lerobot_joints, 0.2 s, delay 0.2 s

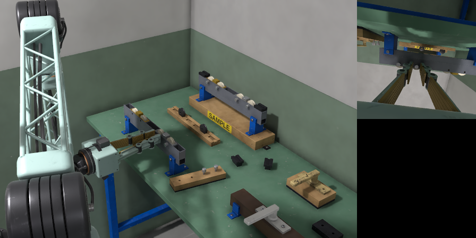R joints -58 72 122 70 -95 -167, 663 408 100, 98 -20 0, 20 98 0, 26. Torso joints 195. Base. Camera -284 -630 991, 62 60 -50, 69 -72 0
{"j1.pos": -57.6, "j2.pos": 71.6, "j3.pos": 122.0, "j4.pos": 69.7, "j5.pos": -95.1, "j6.pos": -167.3, "grip.pos": 15, "t1.pos": 195.1, "forward.pos": 0.0, "left.pos": 0.0, "turn_left.pos": 0.0}

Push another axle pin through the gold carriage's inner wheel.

{"j1.pos": -59.2, "j2.pos": 69.9, "j3.pos": 125.9, "j4.pos": 69.3, "j5.pos": -92.9, "j6.pos": -166.7, "grip.pos": 16, "t1.pos": 195.1, "forward.pos": 0.0, "left.pos": 0.0, "turn_left.pos": 0.0}
